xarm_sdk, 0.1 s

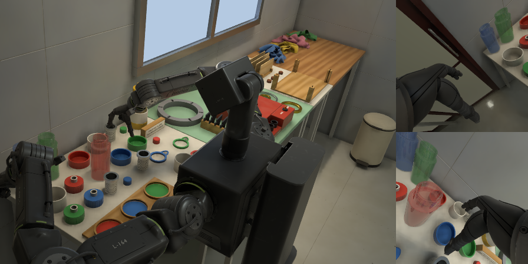R 545 -161 960, 0 0 -100, 100 0 0, 81, tips 13 -11 103, 20 89 104, 5 90 105, -8 33 59, -18 32 54. L 458 337 1015, 0 0 -100, -100 0 0, 81, tips 13 11 103, 20 -89 104, 5 -90 105, -8 -34 56, -18 -33 50. Base. Camera -254 817 1736, 39 -77 -51, -85 -52 13
right.set_servo_cartesian([545.2, -160.9, 960.1, -179.9, 0.1, 90.0])
right.set_gripper_position(850)
right.move_thumb(12.7, -10.6, 103.2)
right.move_index(19.9, 88.9, 104.3)
right.move_middle(5.2, 89.6, 105.3)
right.move_ring(-8.3, 33.5, 59.1)
right.move_little(-18.1, 32.4, 54.0)
left.set_servo_cartesian([458.2, 337.4, 1015.2, 179.9, -0.1, -90.0])
left.set_gripper_position(850)
left.move_thumb(12.7, 10.6, 103.2)
left.move_index(19.8, -88.9, 104.3)
left.move_middle(5.3, -89.5, 105.2)
left.move_ring(-8.5, -33.7, 55.8)
left.move_little(-18.0, -32.8, 50.1)
base.move(0.0, 0.0, 0.0)

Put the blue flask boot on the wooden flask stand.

right.set_servo_cartesian([545.4, -161.6, 957.7, -179.9, 0.1, 90.2])
right.move_thumb(12.5, -10.3, 103.3)
right.move_index(19.9, 89.0, 104.3)
right.move_middle(4.8, 89.6, 105.3)
right.move_ring(-8.5, 33.5, 55.5)
right.move_little(-17.7, 32.4, 50.8)
left.set_servo_cartesian([459.1, 335.2, 1013.8, 179.9, -0.1, -90.5])
left.move_thumb(12.6, 10.3, 103.3)
left.move_index(19.9, -89.0, 104.3)
left.move_middle(4.8, -89.5, 105.3)
left.move_ring(-8.6, -34.0, 56.1)
left.move_little(-17.6, -32.9, 50.4)
